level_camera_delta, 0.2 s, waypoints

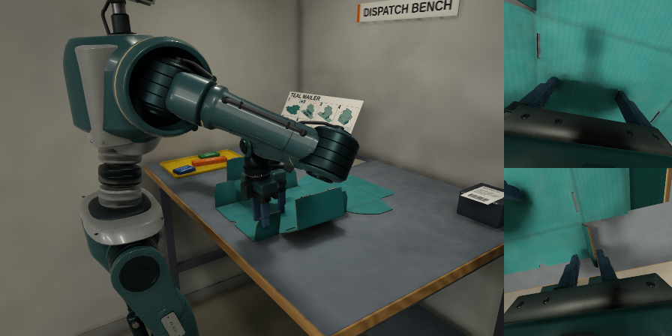R 9 457 893, 5 100 2, 49 0 -87, 33. L 43 504 1098, 0 100 0, 50 0 -87, 108. Base. Camera 519, -1 33 94, 100 3 0

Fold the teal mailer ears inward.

R501501500500500500496 L500513500500500500502 B500500500
